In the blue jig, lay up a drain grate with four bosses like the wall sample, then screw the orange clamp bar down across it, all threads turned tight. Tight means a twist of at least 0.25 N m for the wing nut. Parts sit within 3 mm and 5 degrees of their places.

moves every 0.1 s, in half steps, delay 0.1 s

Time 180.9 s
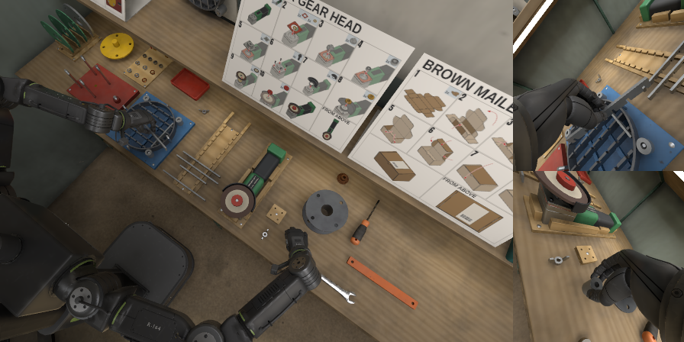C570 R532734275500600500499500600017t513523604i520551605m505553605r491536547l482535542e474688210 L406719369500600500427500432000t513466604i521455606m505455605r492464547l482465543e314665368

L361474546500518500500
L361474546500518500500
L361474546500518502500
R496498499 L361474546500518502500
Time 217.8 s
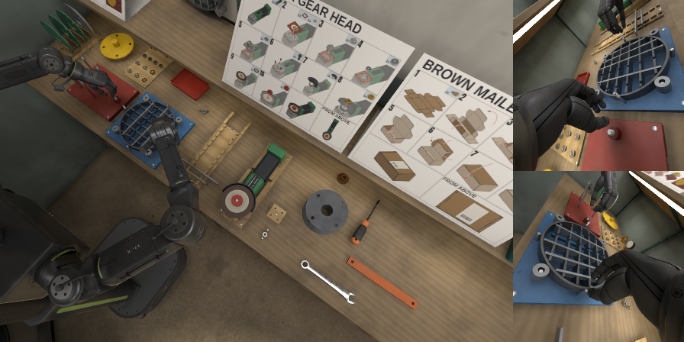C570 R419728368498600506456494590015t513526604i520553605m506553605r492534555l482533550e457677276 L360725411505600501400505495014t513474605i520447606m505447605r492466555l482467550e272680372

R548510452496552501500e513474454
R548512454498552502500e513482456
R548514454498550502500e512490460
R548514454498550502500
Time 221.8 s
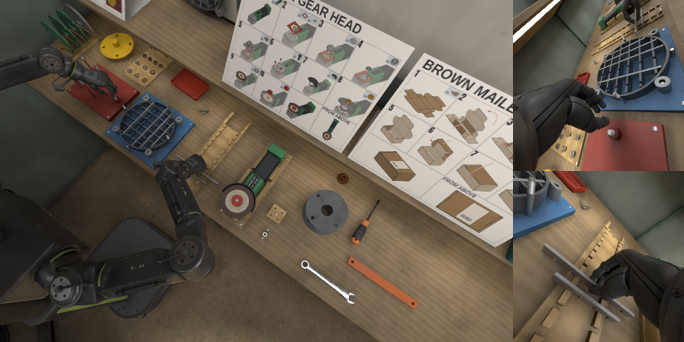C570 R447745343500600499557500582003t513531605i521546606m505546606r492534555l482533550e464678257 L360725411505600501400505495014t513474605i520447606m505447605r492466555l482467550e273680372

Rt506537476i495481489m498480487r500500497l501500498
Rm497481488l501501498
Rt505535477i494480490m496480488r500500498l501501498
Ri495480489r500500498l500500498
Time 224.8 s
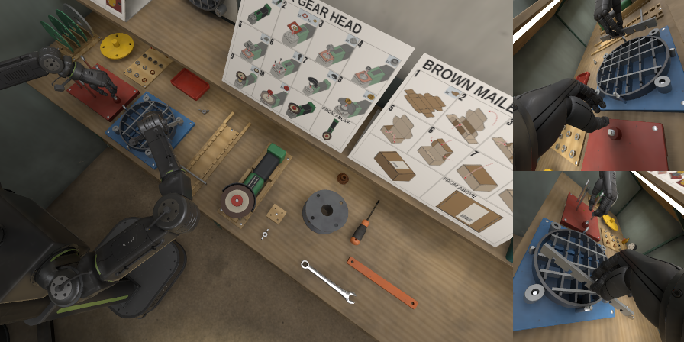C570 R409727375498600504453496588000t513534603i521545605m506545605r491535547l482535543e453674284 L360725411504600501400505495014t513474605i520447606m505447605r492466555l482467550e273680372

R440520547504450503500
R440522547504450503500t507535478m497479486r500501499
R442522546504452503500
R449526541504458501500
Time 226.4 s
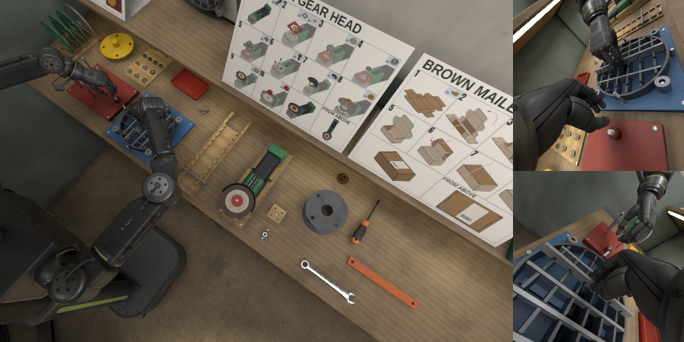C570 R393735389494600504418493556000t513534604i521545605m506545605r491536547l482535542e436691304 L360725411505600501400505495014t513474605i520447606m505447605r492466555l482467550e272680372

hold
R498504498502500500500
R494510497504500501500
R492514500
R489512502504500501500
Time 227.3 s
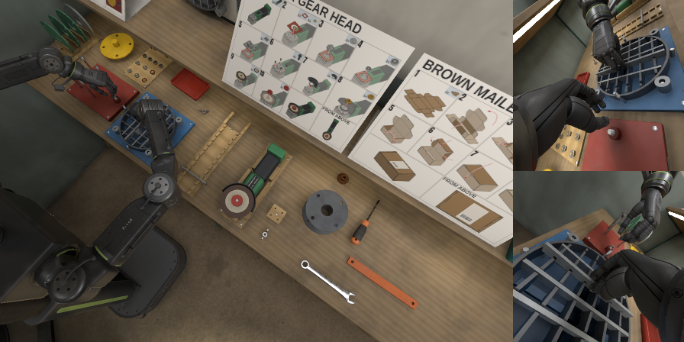C570 R392738390494600506418492556000t513534604i521545605m506545605r491536547l482535542e435693304 L360725411505600501400505495014t513474605i520447606m505447605r492466555l482467550e272680372

R500514498e493506507
R500518498e493508507
R501514496e498502502
Re497502504
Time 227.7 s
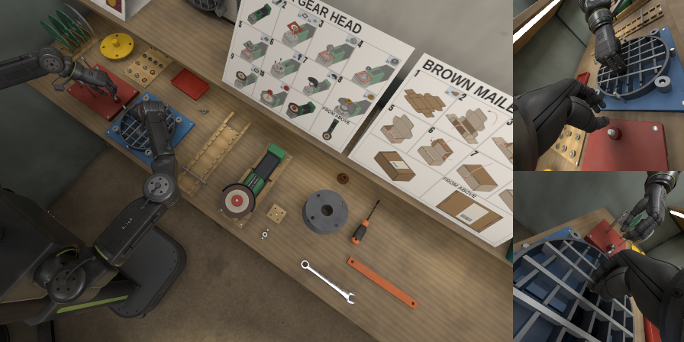C570 R392740390494600506418492556000t514534604i521545605m506545605r491536547l482535542e435694304 L360725411505600501400505495014t513474605i520447606m505447605r492466555l482467550e272680372

hold
hold
hold
hold
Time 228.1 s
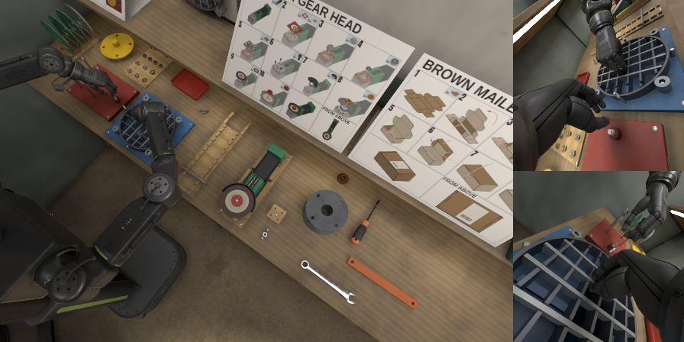C570 R392741390494600506418491556000t514534604i521545605m506545605r491536547l482535542e435694304 L360725411505600501400505495014t513474605i520447606m505447605r492466555l482467550e272680372

hold
Rt504527485i495485492m498484490
Rt501510496i498495498m499494497
R501498494t500499500i499501500m500501500
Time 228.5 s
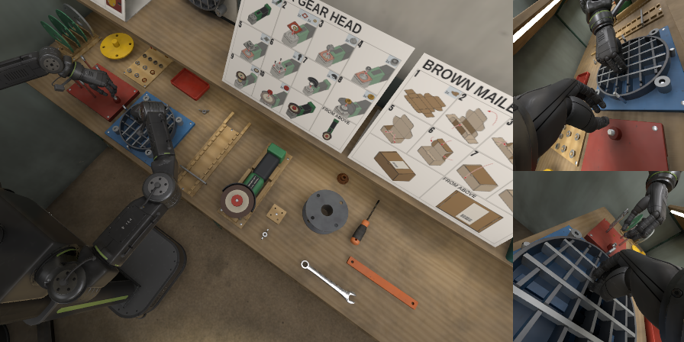C570 R392741390494600506418491556000t514533604i522544605m506545605r491536547l482535542e435694304 L360725411505600501400505495014t513474605i520447606m505447605r492466555l482467550e272680372

R501496494i500502500
Rt500499500i500502500m500502500
R501496496t500498500i500502500m500502500
R501494494t500494500i500505500m500506499r500499501l500500501
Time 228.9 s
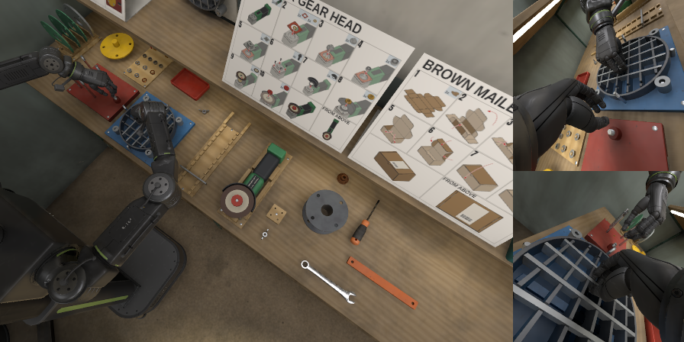C570 R392741390494600506418491556004t513531604i521547605m506548606r491536547l482535542e435694304 L360725411505600501400505495014t513474605i520447606m505447605r492466555l482467550e272680372

R501492494t500496500i500504500m500504499
R503476494t500493501i500510500m500507500r500499505l501498504
R509462494500502500500t500489500i500516499m500511500r500499504l500499503
R529454485500508498500t499487500i500520498m500513500l500499504
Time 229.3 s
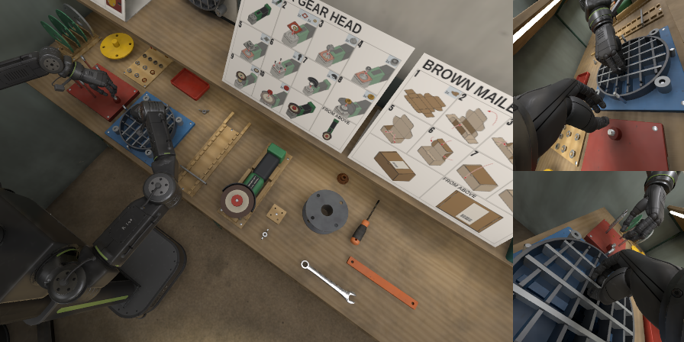C570 R392739389494600506418491556017t513525604i520555605m506554605r491535550l482534545e435693304 L360725411505600501400505495014t513474605i520447606m505447605r492466555l482467550e272680372

R556456474500516498500i499511500r500500502
R583458463498524500500i499502501l500500502
R603458455498530500500i500497501r500500502e566468435
R614462449498532500500l501500501e567468425
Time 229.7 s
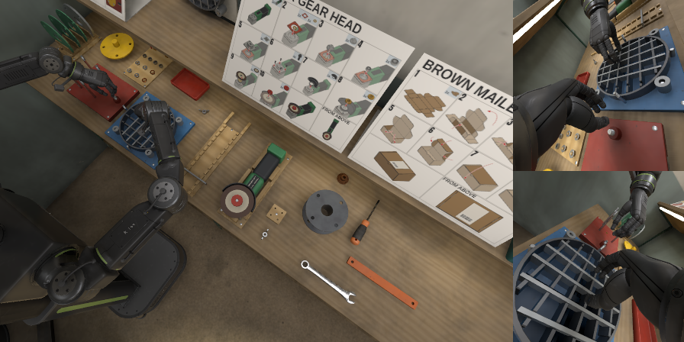C570 R401732386495600506423492564041t512514604i520568605m506566605r491534553l481534548e441689299 L360725411505600501400505495014t513474605i520447606m505447605r492466555l482467550e272680372

R620464446498534500500r500500502e564470421
R623472444498536500500e558476422
R623478444498536500500l500500501e552484422
R622484446498536500500r500500501e545488427
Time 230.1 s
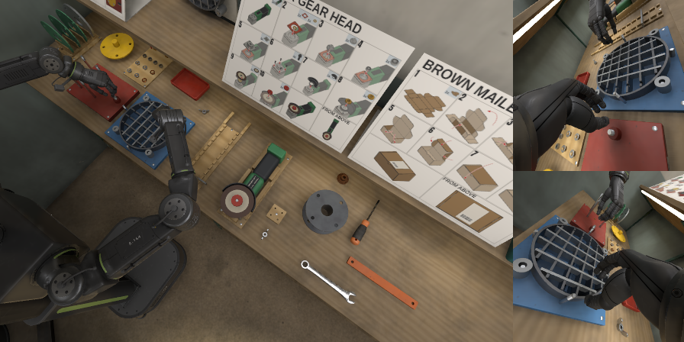C570 R420727378497600506437493577041t512513604i520566605m506566605r492534555l482534549e452684287 L360725411505600501400505495014t513474605i520447606m505447605r492466555l482467550e272680372

R618486448498534500500e538490432
R604490455498530500500l500499501e528488442
R585492461498524500500e521494457
R554494474498516500500
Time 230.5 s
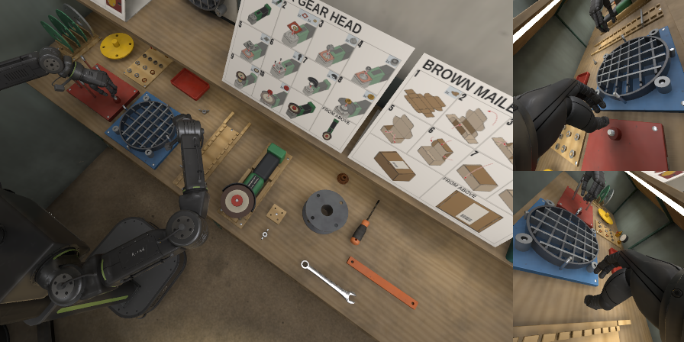C570 R438725370498600506452494587041t512513604i520566605m506566605r492534555l482533550e459682275 L360725411505600501400505495014t513474605i520447606m505447605r492466555l482467550e272680372

R527496485
hold
hold
hold
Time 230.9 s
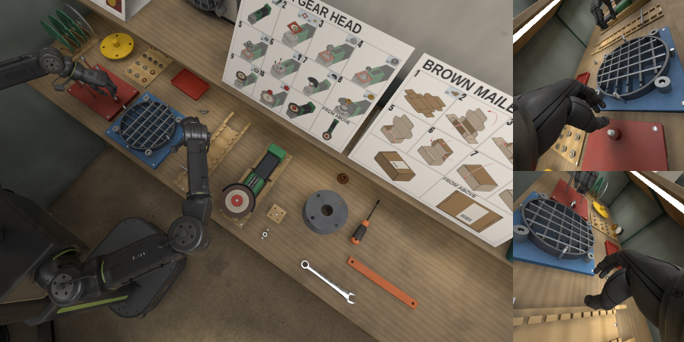C570 R443725368498600505456494590041t512513604i520566605m506566605r492534555l482533550e460682271 L360725411505600501400505495014t513474605i520447606m505447605r492466555l482467550e272680372

hold
B500495500
B500486500
B500475500
R507500493 B500466500
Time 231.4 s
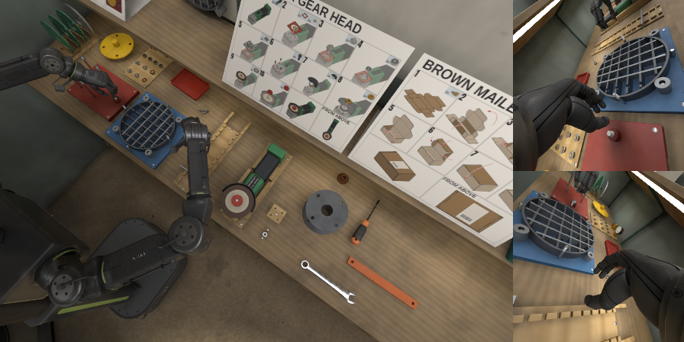C570 R445725367499600505456495590041t512513604i520566605m506566605r492534555l482533550e462682270 L361726411505600501400505495014t513474605i520447606m505447605r492466555l482467550e274680370

B500457499
B499449499
B499442500
B500437500
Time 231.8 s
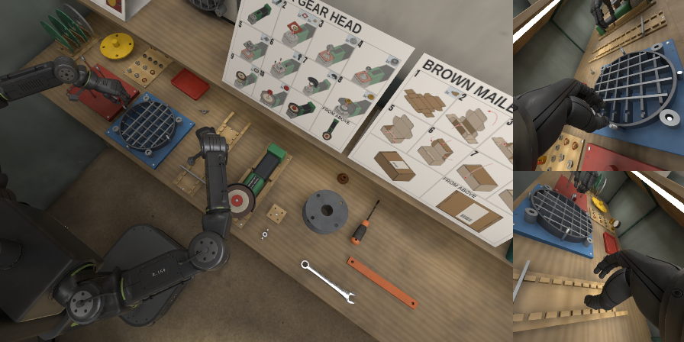C570 R460725357498600505456495590041t512513604i520566605m506566605r492534555l482533550e477682260 L377725400505600501400505495014t513474605i520447606m505447605r492466555l482467550e289680361

B500433499
B500431499
B500431499
B500431499
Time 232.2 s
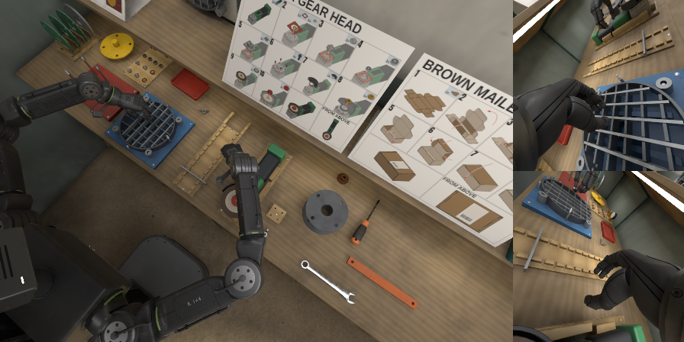C570 R483725341498600505456494590041t512513604i520566605m506566605r492534555l482533550e500682244 L400725384505600501400505495014t513474605i520447606m505447605r492466555l482467550e312680345

B499433499
B499437500
B500443500
B500449500
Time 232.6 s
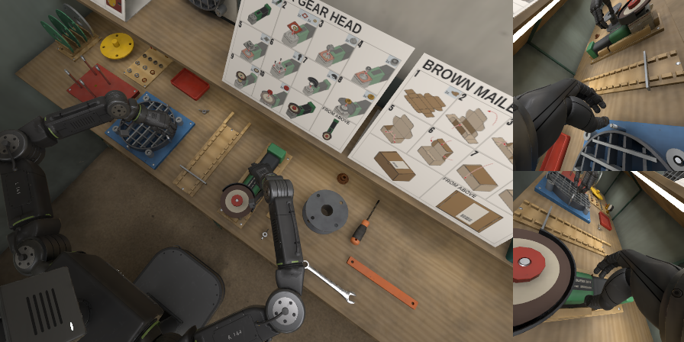C570 R507725324498600505457494590041t512513604i520566605m506566605r492534555l482533550e523682227 L424725367504600501400504495014t513474605i520447606m505447605r492466555l482467550e336680328

B500457499
B500466499
B500475500
B499485500
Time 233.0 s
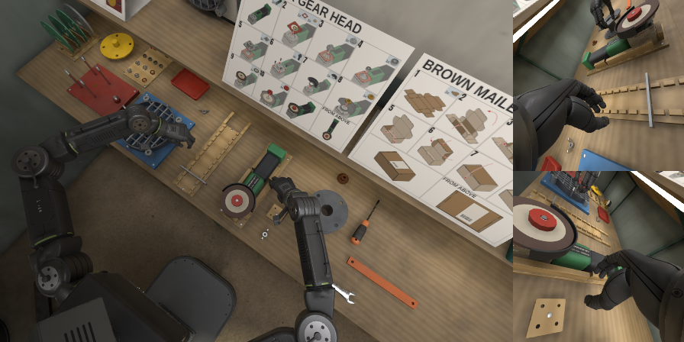C570 R523725313498600506457494590041t512513604i520566605m506566605r492534555l482533550e539682216 L440725357504600501400504496014t513474605i520447606m505447605r492466555l482467550e352680318

hold
hold
hold
hold
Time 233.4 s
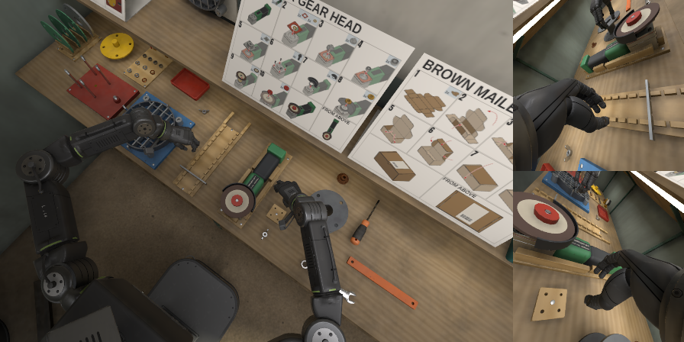C570 R526725311498600505457494590041t512513604i520566605m506566605r492534555l482533550e542682214 L443725354504600501400505496014t513474605i520447606m505447605r492466555l482467550e355680316

hold
hold
hold
hold
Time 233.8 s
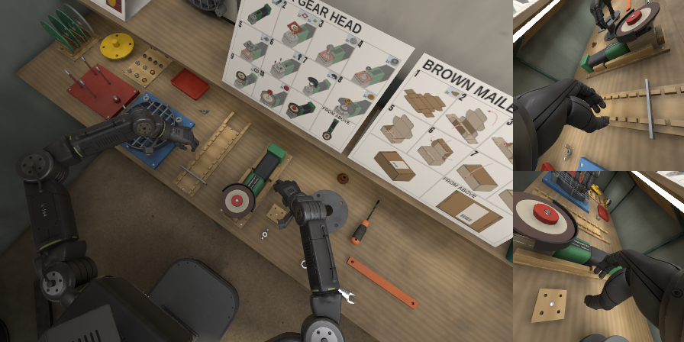C570 R526725311498600505457494590041t512513604i520566605m506566605r492534555l482533550e542682214 L443725355504600501400505496014t513474605i520447606m505447605r492466555l482467550e355680316

R525500478500508500500 L500506488500486500500
R553502455500518500500 L500512478500470502500
R583502430498530500500 L500516469500458502500
R602502416498536500500e523496415 L501516464500454502500
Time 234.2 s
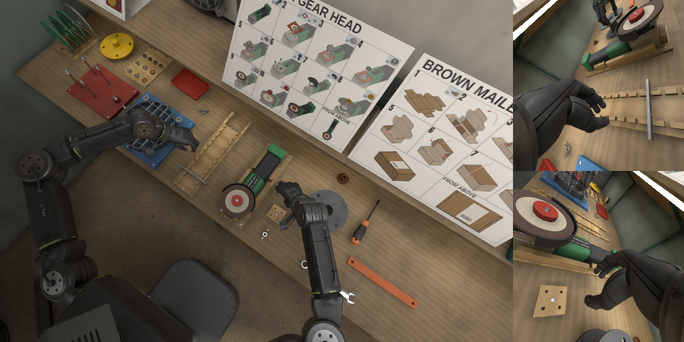C570 R529725309499600505460495591041t512513604i520566605m506566605r492534555l482533550e543682211 L443726354504600501401504490014t513474605i520447606m505447605r492466555l482467550e354680315

R614502408498540500500e520498406 L503516464498452502500
R618504405498540500500e516500407 L503518464498452502500
R618504405498542502500e511504411 L503518466498452500500
R618504405496542499500e506506416 L503520466498452500500
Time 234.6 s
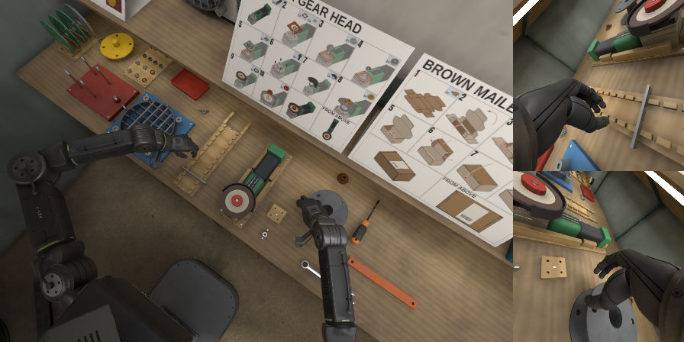C570 R546726295499600505479495598041t512513604i520566605m506566605r492534555l482533550e547682197 L443729348502600501407502464014t513474605i520447606m505447605r492466555l482467550e351678313

R618504405496542499500e502502425 L501518465500452500500
R618506405496542499500 L501520465498452502500
R618510405498542500500 L501518465500452502500
R616516404498542500500 L502518468498450502500e522494510
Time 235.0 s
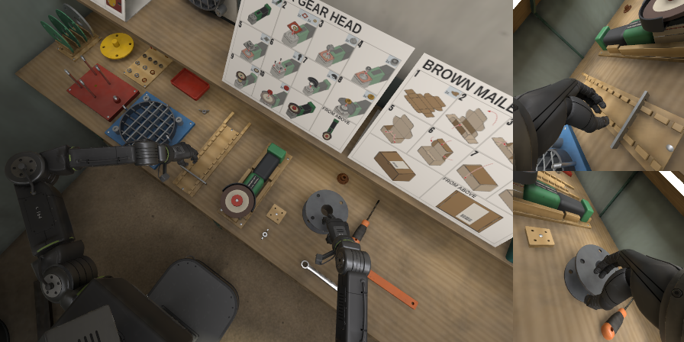C570 R565727280500600503502497600041t512513604i520566605m506566605r492534555l482533550e548682183 L443733343501600501419502441014t513474605i520447606m505447605r492466555l482467550e350678313

R616526406498540500500 L502518468500452500500e524492511
R616534406496540499500 L501516472500456500500e528492512
R614538408496540499500 L500512478500468500500
R614540408498540500500
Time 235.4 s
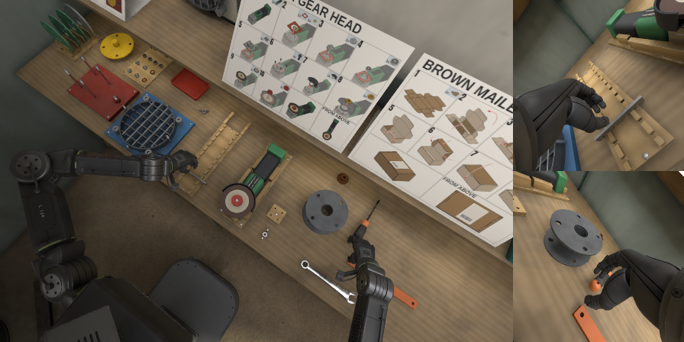C570 R584730266500600502525498597041t512513604i520566605m506566605r492534555l482533550e547684175 L444736338500600501437501422014t513474605i520447606m505447605r492466555l482467550e354677315

R612540408498540500500
R609538411498540500500
R597534421498536500500
R580528436498530500500
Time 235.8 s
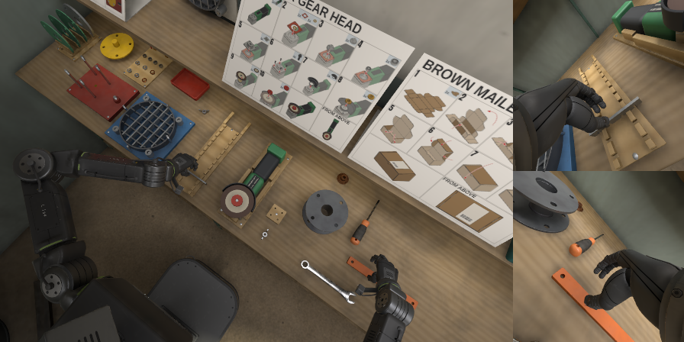C570 R602737251500600501545499589041t512513604i520566605m506566605r492534555l482533550e547687172 L444736337500600500443501418014t513474605i520447606m505447605r492466555l482467550e355677315

R551518459
hold
R508502491
hold
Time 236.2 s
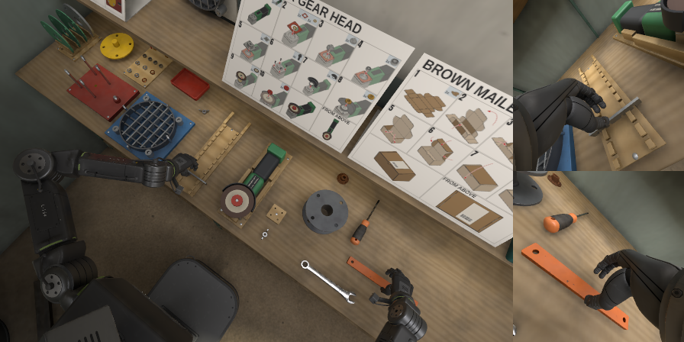C570 R613741243500600500556500583041t512513604i520566605m506566605r492534555l482533550e547689172 L444736337500600500443500418014t513474605i520447606m505447605r492466555l482467550e355677315

hold
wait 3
R494496501 L496500499
hold
hold
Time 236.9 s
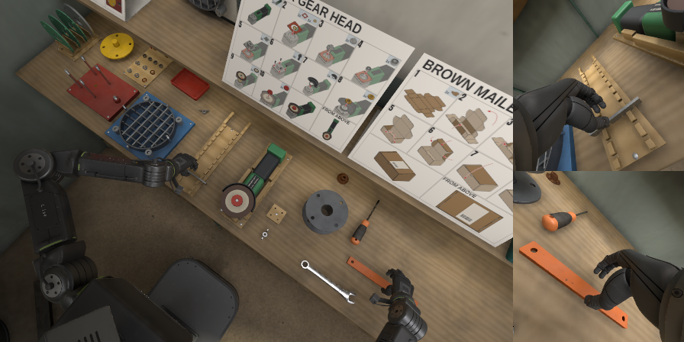C570 R613741243500600500556500583041t512513604i520566605m506566605r492534555l482533550e547689172 L444736337500600500443500418014t513474605i520447606m505447605r492466555l482467550e355677315

hold
L498500500
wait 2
R498518500500502500500 L498518500
R498536498 L500536500498500502500
R498550498e504510511 L500550500
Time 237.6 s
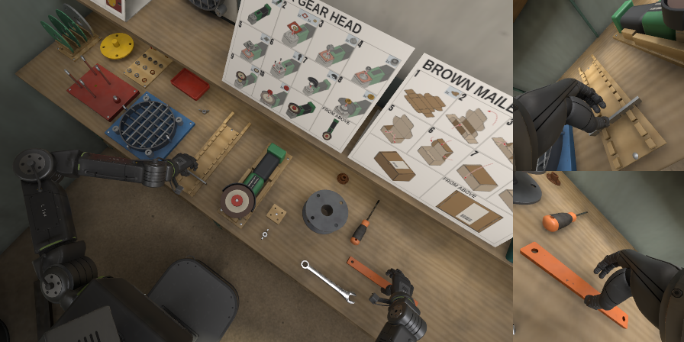C570 R613741243500600500557500582041t512513604i520566605m506566605r492534555l482533550e547689172 L444737337500600500443500418014t513474605i520447606m505447605r492466555l482467550e355677315

R498548500 L500550500
R498534500 L498536500
hold
hold
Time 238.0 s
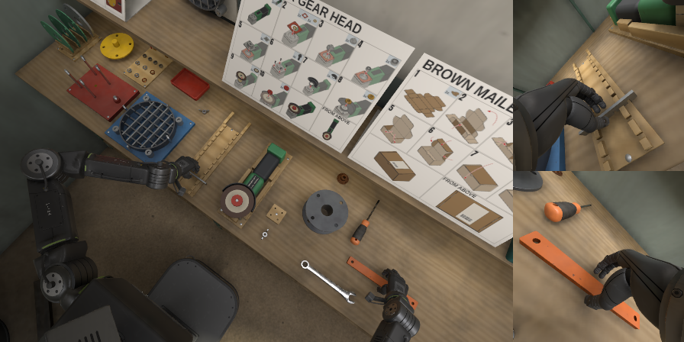C570 R613749243500600500557500582041t512513604i520566605m506566605r492534555l482533550e547690173 L444745337499600499443499418014t513474605i520447606m505447605r492466555l482467550e357680316

Rt500503500i500497500m500498500 Lt500497500i500504500m500503500
Rt500508500i500492500m500492500 Lt500495500i500506500m500505500
Rt500506501m500493501 Lt500495500i500506500m500505500
Rt502516497i499493499m499494498r500500499l501500499 Lt500495500i500507500m500505500
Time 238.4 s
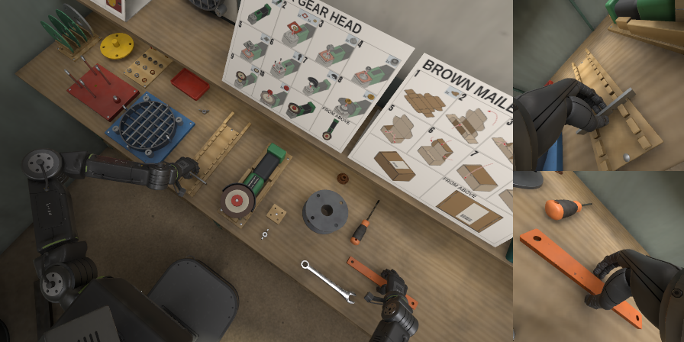C570 R613750243500600500557500582036t512515604i520563605m506563605r492534555l482533550e547691174 L444746337499600499443499418009t513471605i520450606m505450605r492466555l482467550e357680317

Rt503532489i498486497m499487495r500500497l501500498 Lt500495500i500506499m500505500
Rt505540480i498481493m499482491 Lt500500499i499502499m500506500
Rt505537482m499482493l501500498 Lt502484494i497509496m499506496r500500499
Ri498480493m499481493r500500498l501500498 Lt504470484i495516492m498512491r500500498l500500498
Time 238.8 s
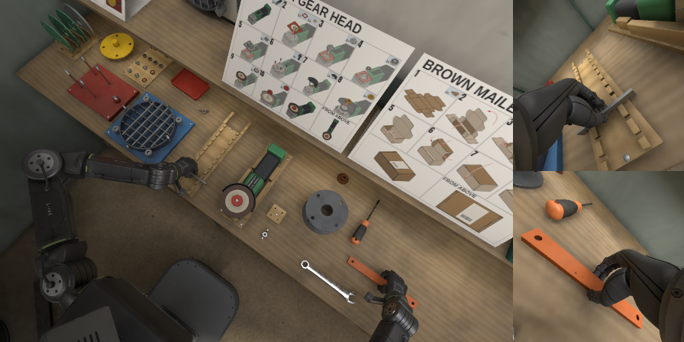C570 R613750243500600500557500582022t513523604i520558605m505558604r492534553l482533549e547691174 L444746337499600499443499418002t513469605i521454606m506455606r492466555l482467550e357680317

Rt505537481i497480493r500500498 Lt506461474i494522489m498518487r500500497l501500498
Rt505536481m500482492r500500498l500500498 L498498498t506462475m497517489
Rt504535483i497482494m500483493r500500498l500500498 Lr500500498l501500498
Rt504532485i498483494m500484493r500500498 Lt506464476r500500498
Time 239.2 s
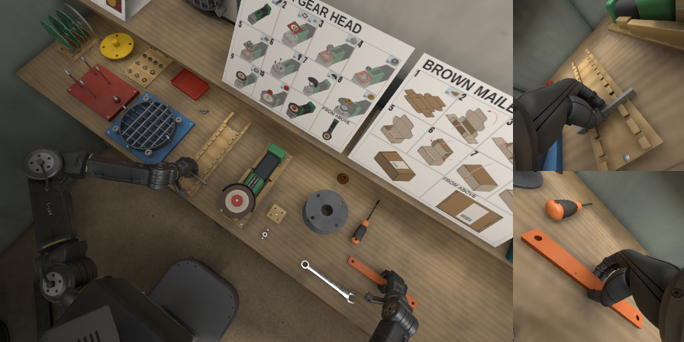C570 R613750243500600500557500582022t513523604i520557605m504557605r492534551l483533546e547691174 L444746337499600499443499418000t513466604i521455606m506455605r492466553l482467548e357680317

Rt503531487i498484495m500485494r500500498l500500498 Li493522488m498518488r500500498l500500498
Rt503529488i498485495m500486494r500501498l500501498
Rt503528489m500487495 Lr500500498l500500498
R498498498t503526490i499486496m500488495 L498496500
R498488498t502526490r500501499l500501499 L498486500
